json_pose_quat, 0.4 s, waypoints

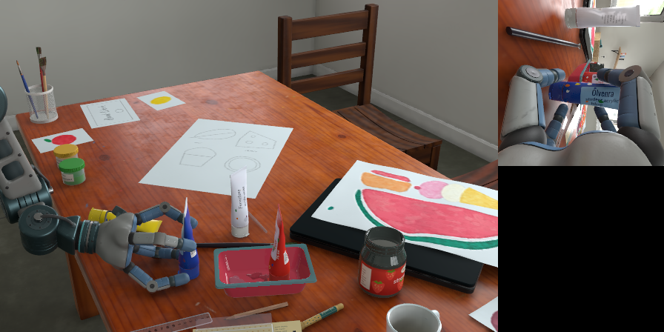R 81 -502 56, -42 -88 -21, -70 16 69, 82, tips 0 -50 157, 51 0 157, 0 51 157, -50 0 157. Camera -757 -203 686, 79 -41 -46, -47 -88 -1
{"arm": {"position": [0.081, -0.502, 0.056], "rotation": [0.618, 0.638, -0.446, 0.106], "gripper": 0.082, "thumb": [0.000, -0.050, 0.157], "index": [0.051, 0.000, 0.157], "middle": [0.000, 0.051, 0.157], "ring": [-0.050, 0.000, 0.157]}}

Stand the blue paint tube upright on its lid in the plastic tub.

{"arm": {"position": [0.081, -0.502, 0.059], "index": [0.050, 0.000, 0.157], "ring": [-0.051, 0.000, 0.157]}}
